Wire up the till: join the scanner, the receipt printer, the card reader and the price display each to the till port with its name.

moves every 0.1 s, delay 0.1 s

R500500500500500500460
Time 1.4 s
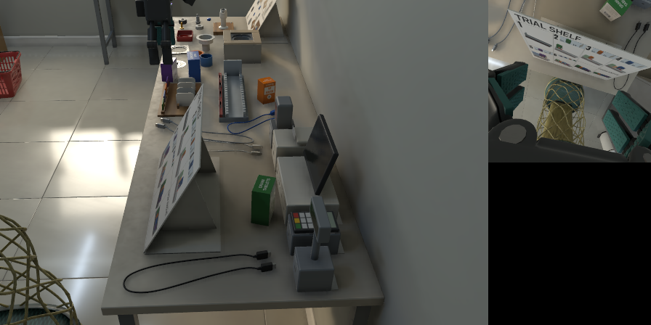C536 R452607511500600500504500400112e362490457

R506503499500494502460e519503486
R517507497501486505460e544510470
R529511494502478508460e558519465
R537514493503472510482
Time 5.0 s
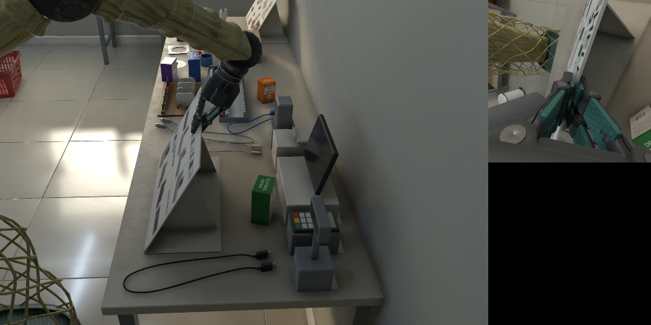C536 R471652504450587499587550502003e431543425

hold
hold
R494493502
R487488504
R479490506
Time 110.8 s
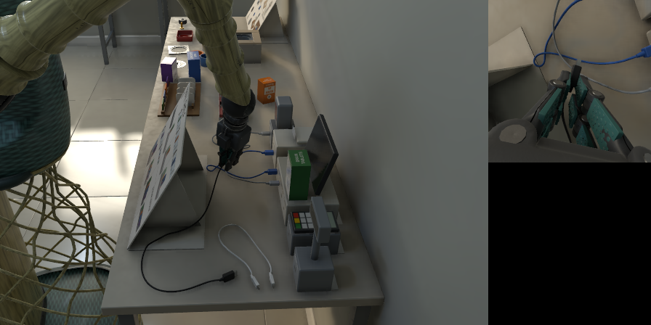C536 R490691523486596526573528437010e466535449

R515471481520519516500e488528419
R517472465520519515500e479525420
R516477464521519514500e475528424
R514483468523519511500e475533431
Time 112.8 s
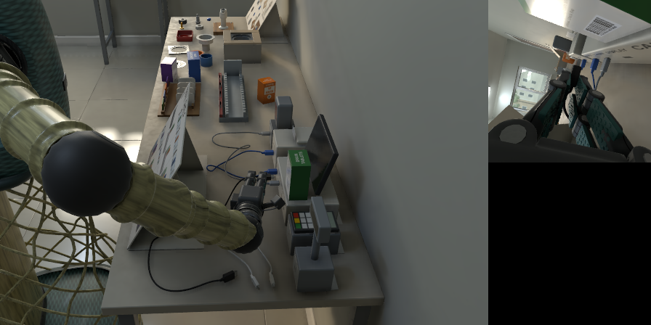C536 R509688492517509598500600491010e444594375

hold
R500500501
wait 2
R500510500
R501521500
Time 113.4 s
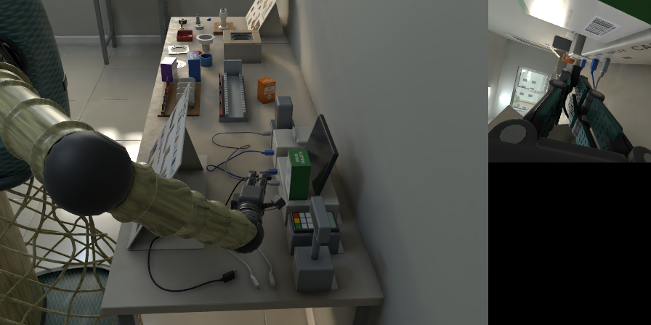C536 R509688492517509598500600491010e444594375

R503529501501500500500
R503532501
R504527501
R505518501
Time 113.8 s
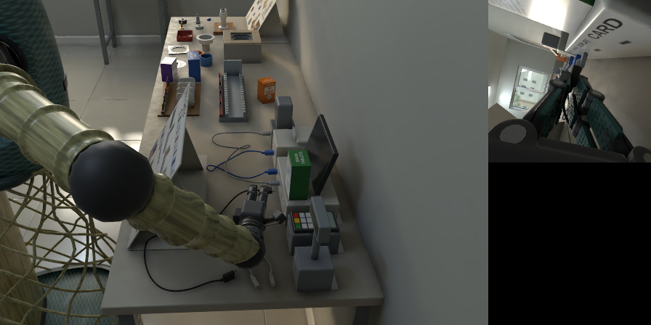C536 R510701492517508598500600492010e450600380

R506508501
R507502501
R504500502
hold
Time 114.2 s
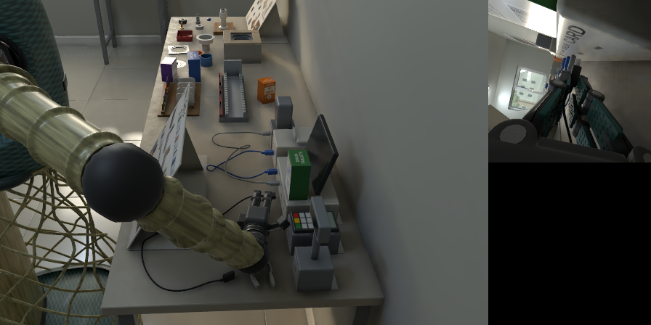C536 R513705493517508598500600492010e453603383

hold
hold
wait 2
R499499499
hold
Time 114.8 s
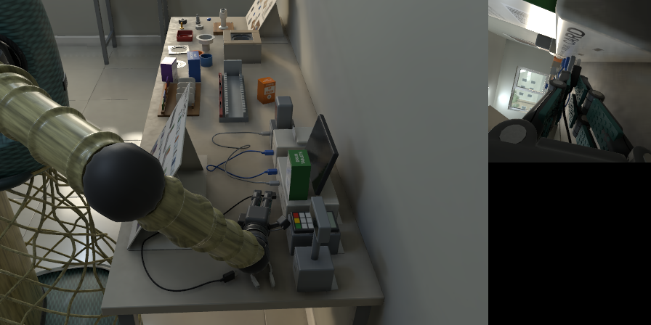C536 R513705493517508598500600492010e453603383

hold
hold
R502500501
R504500502
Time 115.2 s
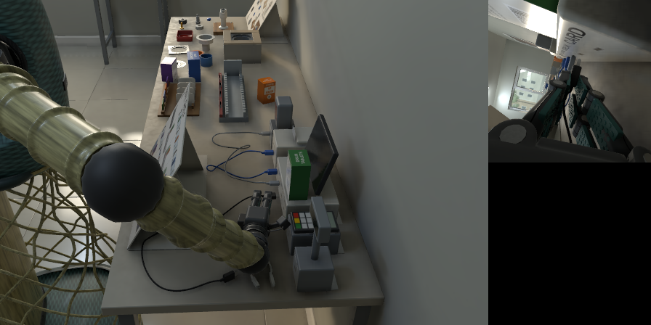C536 R513704492517508598500600492010e453603383

R504499502
R504499501
R504500501
R504499501
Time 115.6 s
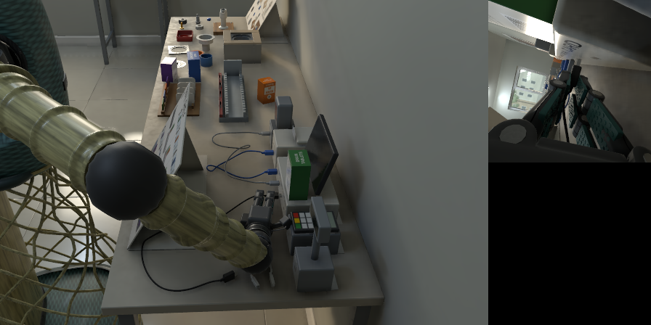C536 R514704493517508598500600491010e454603384

hold
hold
R508499502
R512499502
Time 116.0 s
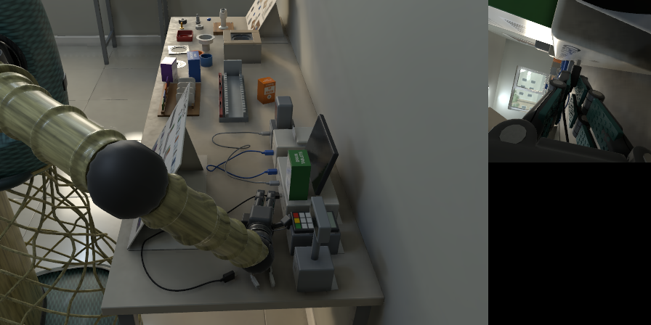C536 R515704493516508598500600491010e455603384

R512499502
hold
hold
hold
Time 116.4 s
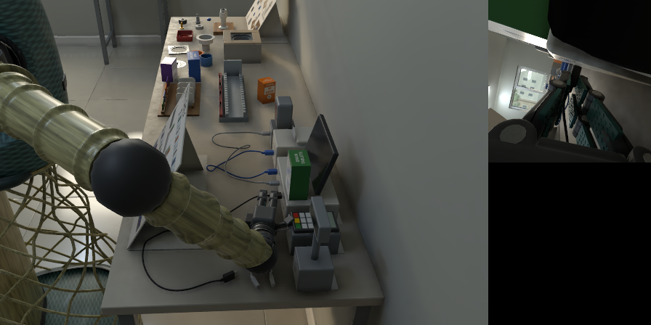C536 R517704493516508598500600492010e456603385

R502499501
R497500501
R496500501
hold
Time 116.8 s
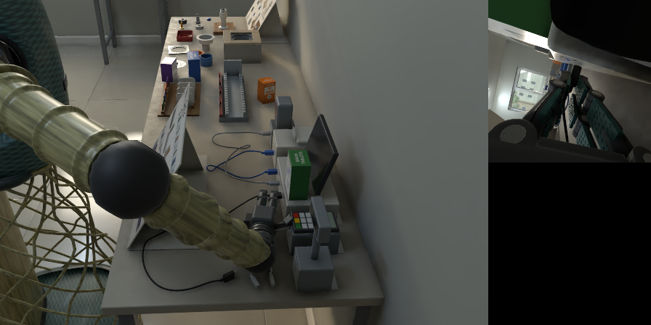C536 R517704493518508598500600492010e455604385

R497499500
hold
R497499500500499500514
R498500499500499500511
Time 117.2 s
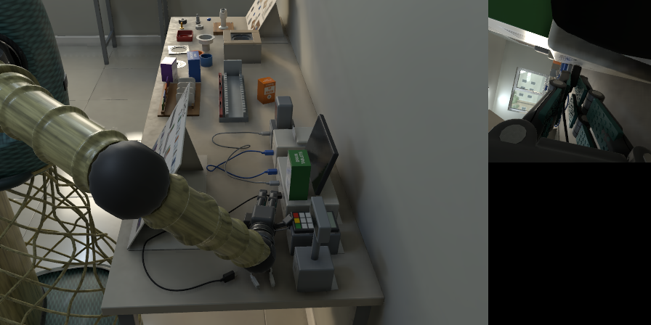C536 R517704493517508598500600492010e455604384

R499499497
R498497488e496494496
R494493479
R488479480
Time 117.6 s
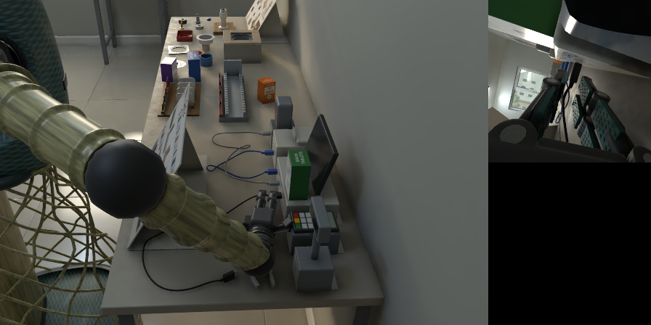C536 R515704489517508598500600492021e454602384

R483467487498501500521
R487469491491507503500e458483465
R494480492484512506500e448490460
R499488491481515507500e457490470
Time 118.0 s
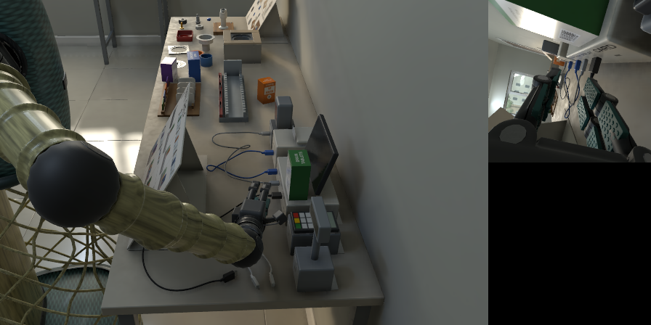C536 R510692483524518595495598483043e440595372

R502493492481516507500e469487481
R504495493480516508500e478485488
R503497492477518509500
R504494490475520509500
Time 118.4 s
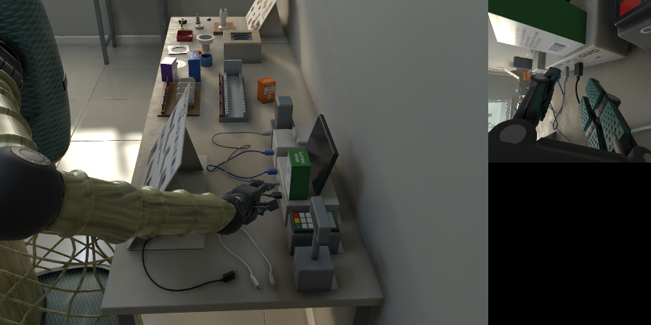C536 R511690479541548577476588458042e425591362

R504495489475521510500
R505496489476521512500e524452528
R505496488479520517500e530449537
R504495489482520520500e530456539
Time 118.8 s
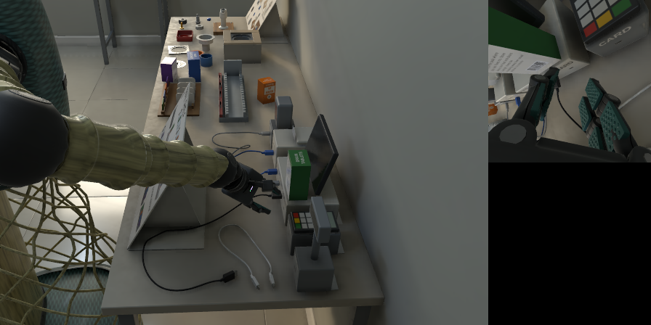C536 R513688473548577541447563443042e428575367

R503495490483520521500e532458545
R502496491483520522500e535455553
R503496492483520522500e535460557
R503496493484518520500
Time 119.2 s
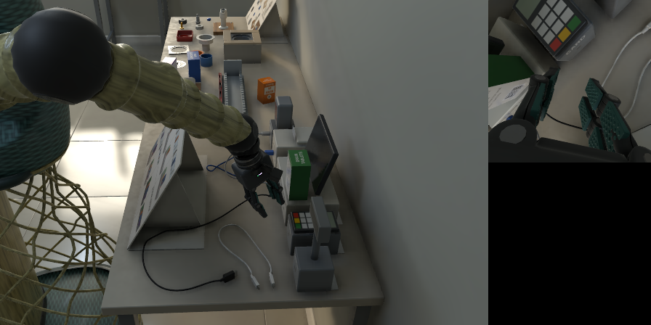C536 R514686467528596507416528453042e441556385

R502496493486515517500
R502497495490511512500
R501499499495506506500
R501500501
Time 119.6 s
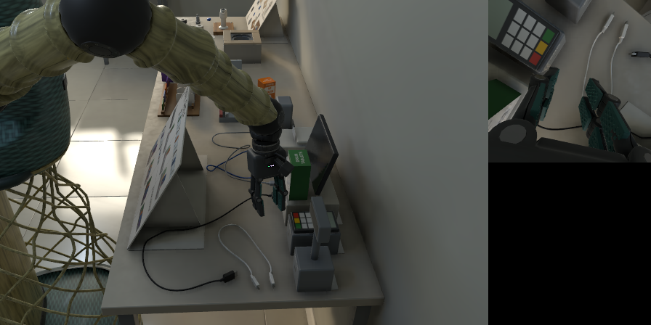C536 R515684464506599487405501469042e451548402

hold
hold
B500500496
B500500484
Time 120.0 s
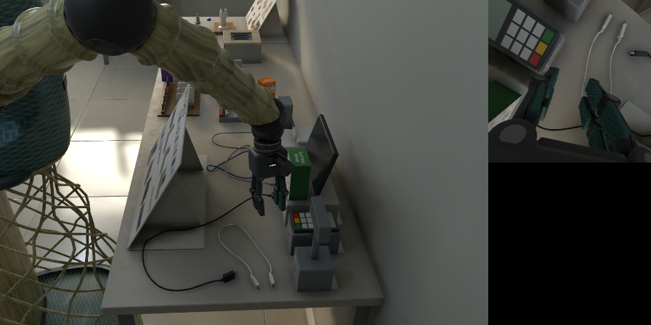C536 R515684464505599486405501469042e453547404

B500500467
R498499498 B500500453
B500500449
R499500499 B500500454
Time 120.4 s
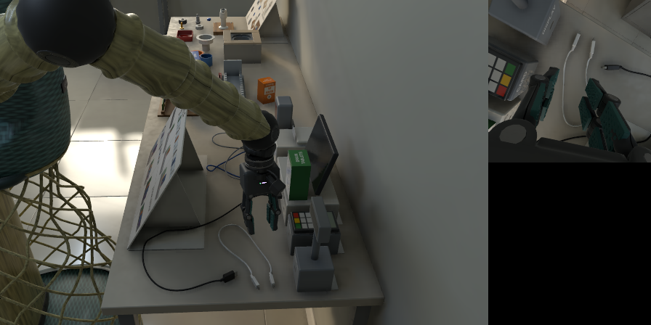C536 R507684444503599486402500480042e441547393

B500500468
R501500503 B500500486
R502499504
hold
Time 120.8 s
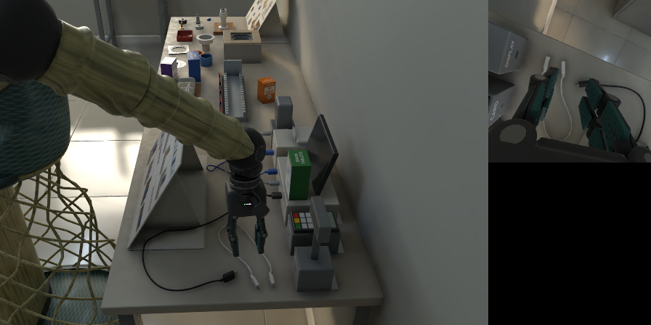C536 R500684431503599486401501487042e428548383

hold
hold
R499500500
hold
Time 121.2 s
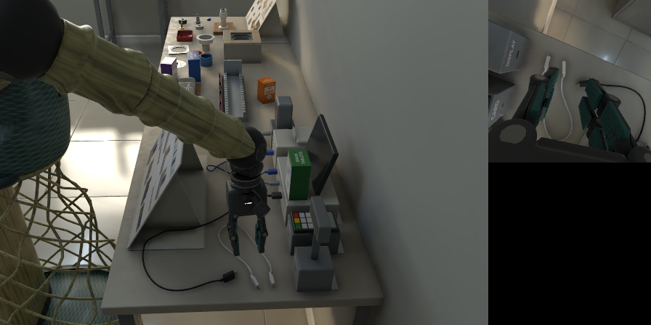C536 R500684431502599486401501487042e428547383

hold
hold
R501498501500500500508
R506493502
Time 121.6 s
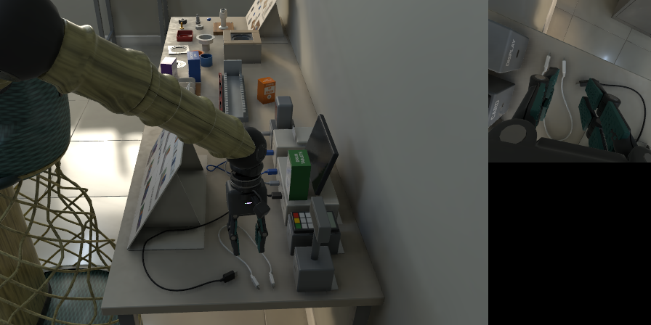C536 R500684431502599486401501487042e428547383

R514487503
R523483505
R527485507
R521505505
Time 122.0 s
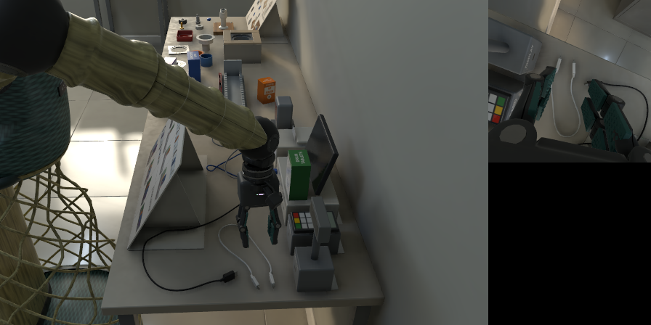C536 R508678433502599486401500487050e429546385

R512526503500500500500
R505536501
R501536500500500500500
R499529500
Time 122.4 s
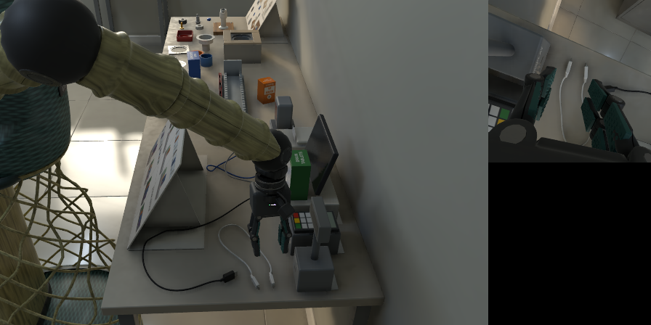C536 R513689434501599486401500488050e437552389

R500520501
R500510501
R499503500
hold
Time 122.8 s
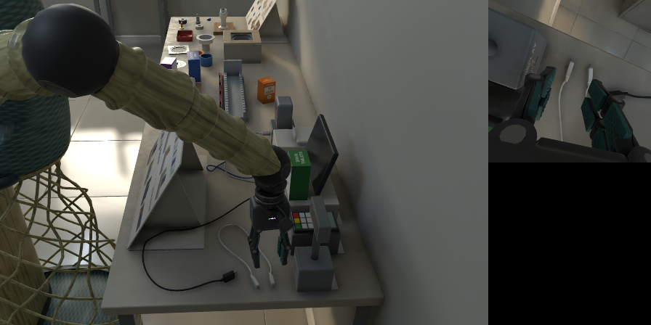C536 R513697434501599486401500488050e441557391

hold
R501510502500501500476
R503520503
R503522503
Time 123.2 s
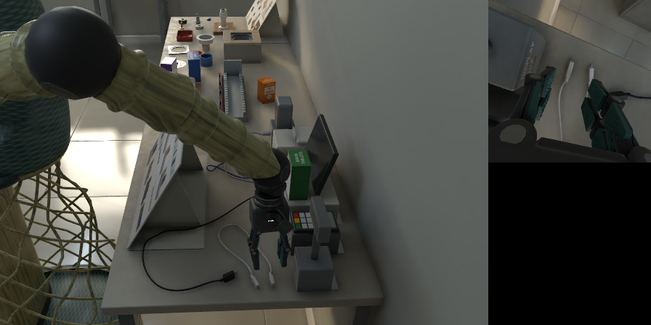C536 R513700434501599486401500488045e442558391

R502519502
R501515502
R500511502
R500506501
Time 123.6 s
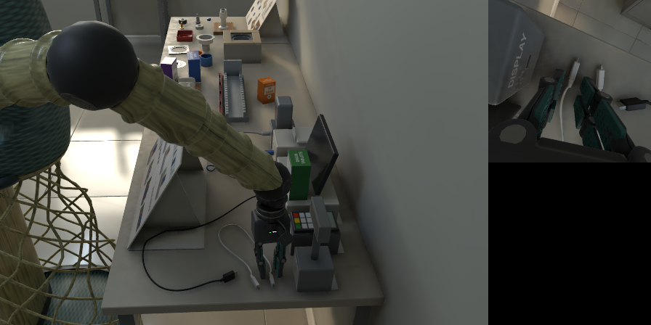C536 R514708435501599486401500488026e447563393

hold
hold
R499501500500500500474
hold
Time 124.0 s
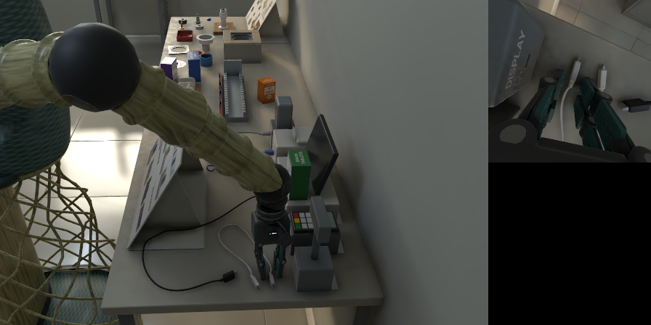C536 R514709435501599486401500488026e447564394

hold
hold
hold
hold
hold
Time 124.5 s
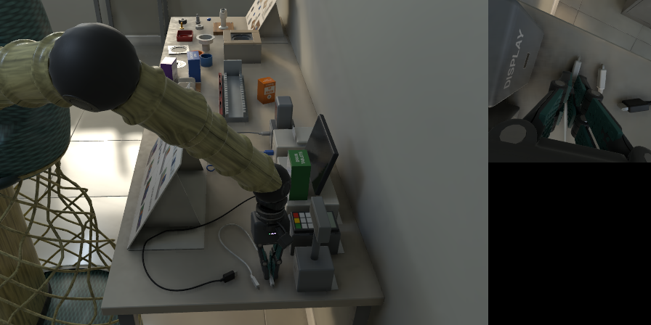C536 R514709435501599486401500488007e447564394

hold
R500488500
R500476500501500498500
R499468501505498493500e476480482
R498467501510495486500
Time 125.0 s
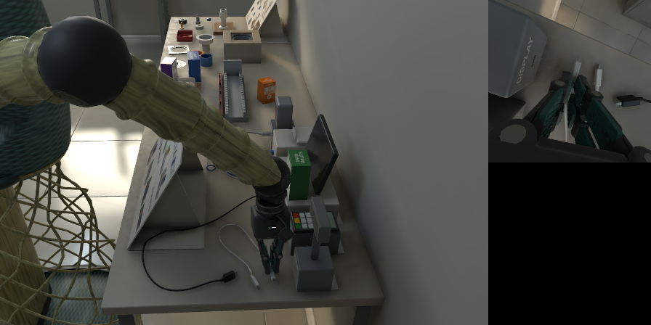C536 R514702435504599487401503488007e445561392

R497469501515493480500
R496472501518491476500
R496473501520491475500e443506452
R496472503522491475500e446506460
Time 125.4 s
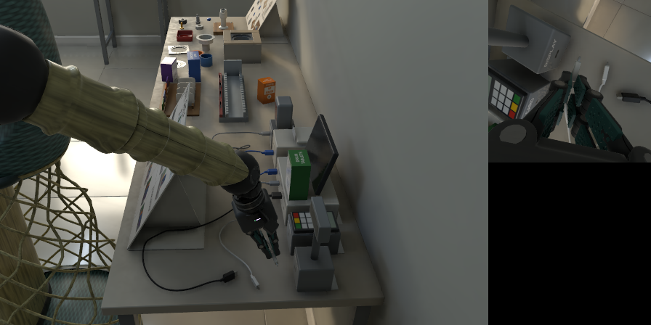C536 R513689435535593511409536481007e424557374

R496471504521489476500e446517460
R494471504521488476500e445536457
R494472502521487476500
R494474503520486476500
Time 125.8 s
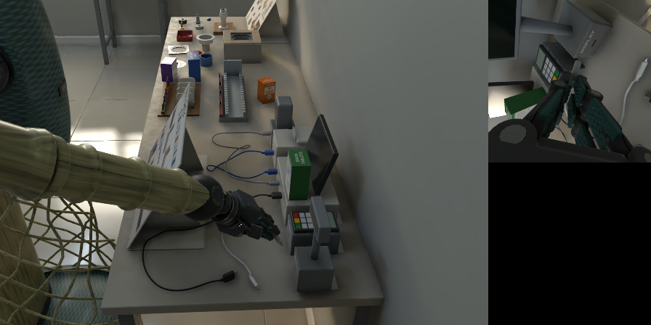C536 R511677437560566544432572485007e400564357

R496478508519483477500
R496482514517480479500
R496489521514478481500e521505506
R495495526511476482500e544492519
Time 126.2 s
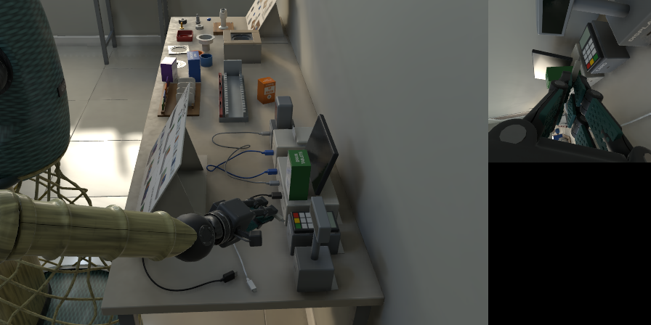C536 R509668441560531574462592493007e389580348

R496498529508473483500e554488526
R495500531505472484500e556495529
R494502534503472486500
R494505537500473487500
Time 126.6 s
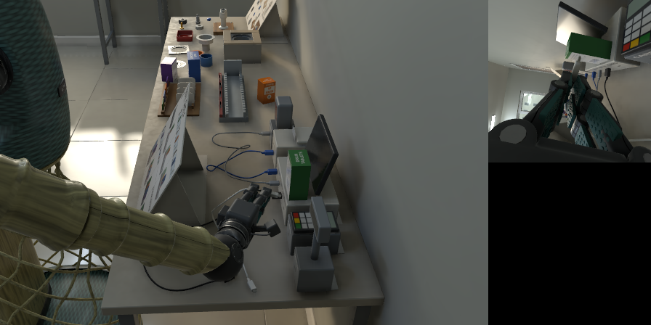C536 R507667453531510595489599493007e409577357

R494511544499483492500
R495518551500494497500
R498529544
R503539531
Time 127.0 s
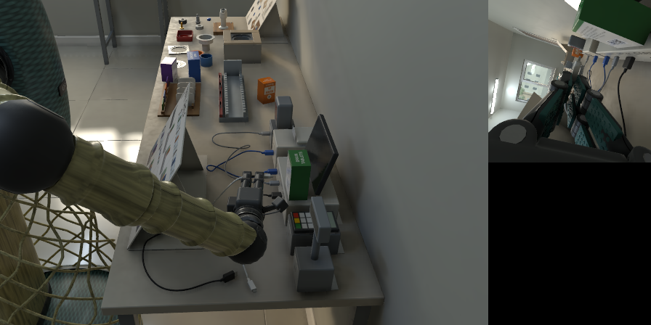C536 R505673473510508599501600492007e429579369

R507538517
R507530506e517516513
R504516500e509509507
R501505500
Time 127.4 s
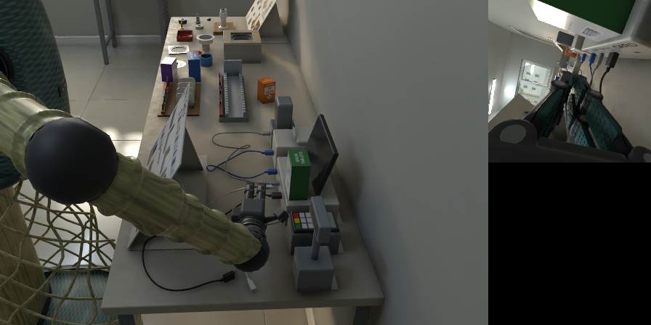C536 R507687479511508599500600492007e439589376

hold
R500500501
hold
hold
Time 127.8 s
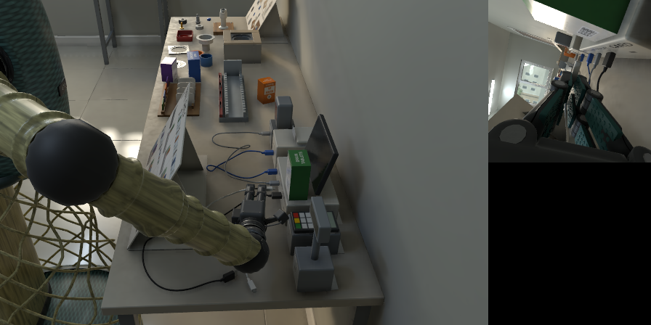C536 R507688479511508599500600491007e440590376

R501510500
R502520500
R504529499500500501500
R505533498
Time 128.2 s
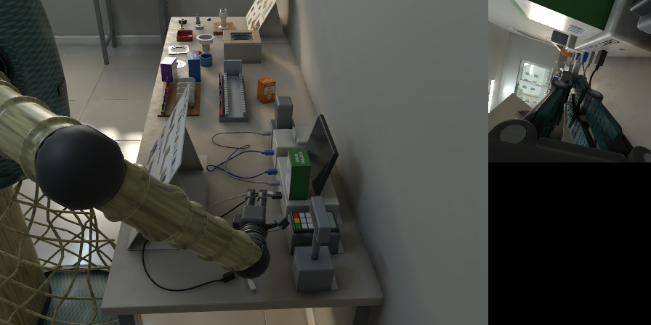C536 R508694479511508599500600492007e441593377

R505527499
R506517500
R507508501
R507502502
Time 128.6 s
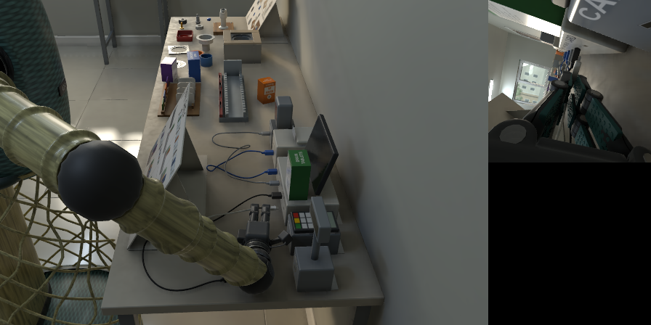C536 R511704478511508599500600492007e446601381

R504500501
hold
hold
hold
R502499501
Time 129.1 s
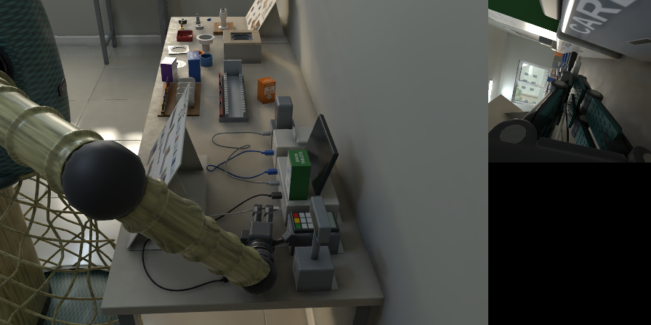C536 R512704478511509599500600491007e447602382

R504499501
R504500501
R504500501
R505500501
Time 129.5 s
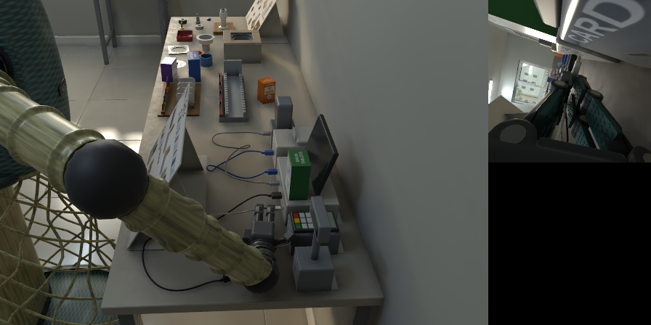C536 R514704478511509599500600491007e447602383

R505500501
hold
hold
R507499501
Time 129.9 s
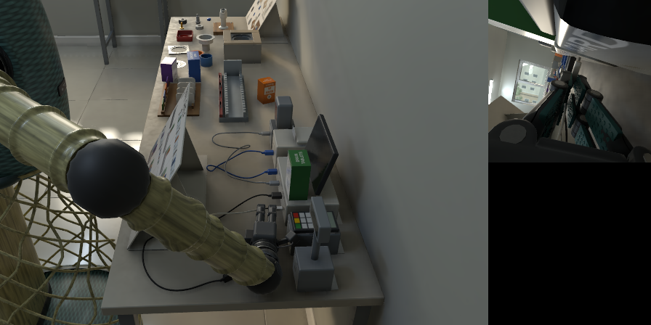C536 R515704478510509599500600491007e448602383

R510499501
hold
hold
hold
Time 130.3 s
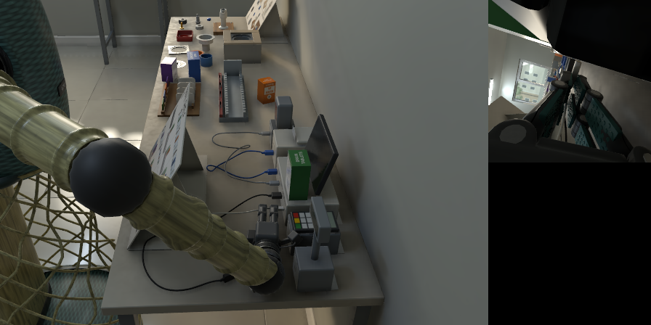C536 R516704478510509599500600491007e449602384

R502499501
R498499501
R497499500
hold
hold
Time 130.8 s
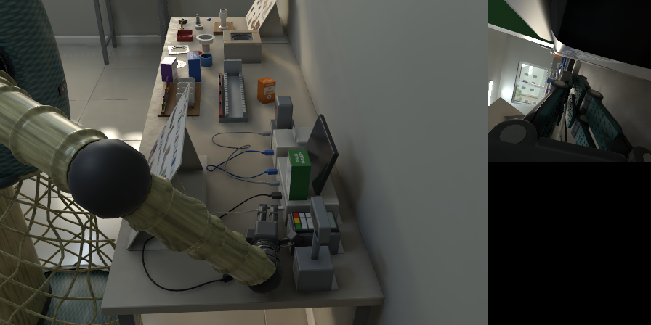C536 R516704478511509599499600491007e448602383

R499499500500500500515
R500499498500500500511
R498497488e497495497
R495493478
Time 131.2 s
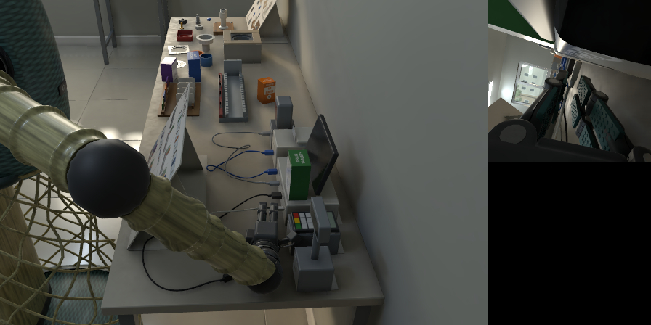C536 R516704478511509599499600491018e448602383

R489479480
R483466486499501500532
R485465486495509502500
R489471483490518505500
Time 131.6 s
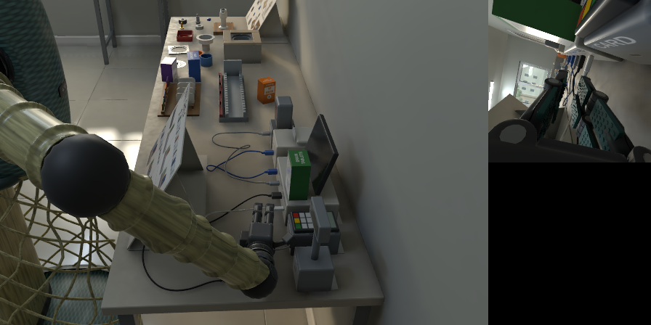C536 R511696469513509599499600491018e440594376

R494477480486523507500
R497482477484525508500
R498485477483524509500
R497485477482522510500
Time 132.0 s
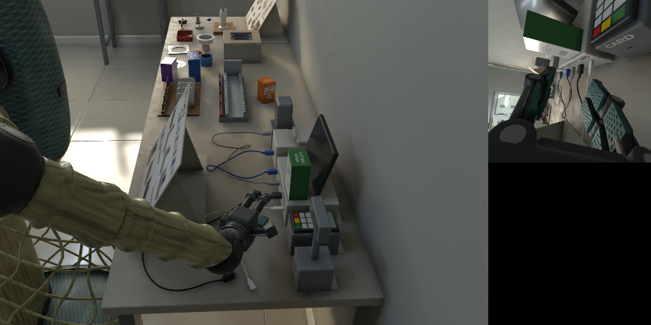C536 R508686461541530586483595475050e417582360

R497487476481520512500
R496491475480520514500
R496502475479519517500
R495514476479518520500
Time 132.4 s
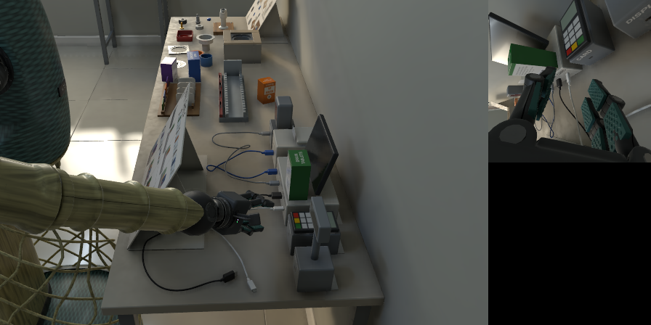C536 R506680450556560557456580460050e399576353

R496521477479517523500e532463528
R494524479480515525500e541463536
R493524479481513526500e549461547
R493523479482511527500e552468551
